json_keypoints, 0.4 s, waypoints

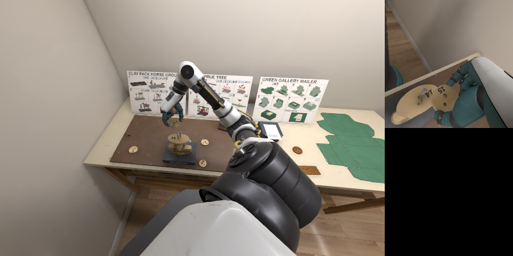R 388 -281 259, -17 4 -98, 28 96 -1, 31, tips 15 13 124, 15 74 125, 6 45 63, -10 43 56, -22 41 51. Base. Head -45 50. Camera 46 -60 694, 45 -45 -77, -71 -71 0
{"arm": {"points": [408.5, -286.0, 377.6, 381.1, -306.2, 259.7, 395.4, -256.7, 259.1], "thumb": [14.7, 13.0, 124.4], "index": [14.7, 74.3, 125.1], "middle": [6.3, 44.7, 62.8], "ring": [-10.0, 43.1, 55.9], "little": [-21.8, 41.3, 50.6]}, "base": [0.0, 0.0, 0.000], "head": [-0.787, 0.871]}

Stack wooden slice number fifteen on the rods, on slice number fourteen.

{"arm": {"points": [376.5, -274.0, 368.6, 352.0, -286.6, 250.4, 361.3, -251.3, 250.3], "thumb": [15.2, 26.0, 123.2], "index": [16.1, 63.1, 123.2], "middle": [6.3, 44.2, 63.0], "ring": [-10.3, 42.5, 56.1], "little": [-21.0, 40.4, 51.3]}, "base": [0.0, 0.1, 0.000], "head": [-0.786, 0.872]}
